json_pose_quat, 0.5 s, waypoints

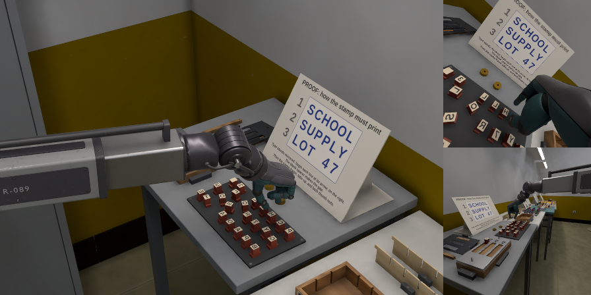R 760 -62 71, 0 1 -100, 99 13 0, 5, tips 15 31 122, 16 65 123, 7 36 87, -9 32 78, -18 32 70. Base. Camera 237 -1026 963, 32 76 -56, 91 -41 -4
{"arm": {"position": [0.760, -0.062, 0.071], "rotation": [0.004, -0.661, -0.750, -0.006], "gripper": 0.005, "thumb": [0.015, 0.031, 0.122], "index": [0.016, 0.065, 0.123], "middle": [0.007, 0.036, 0.087], "ring": [-0.009, 0.032, 0.078], "little": [-0.018, 0.032, 0.070]}, "base": [0.000, 0.000, 0.000]}

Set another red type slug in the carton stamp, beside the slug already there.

{"arm": {"position": [0.765, -0.091, 0.054], "rotation": [0.002, -0.662, -0.750, -0.002], "gripper": 0.004, "index": [0.015, 0.065, 0.123], "ring": [-0.009, 0.032, 0.077], "little": [-0.018, 0.033, 0.070]}}
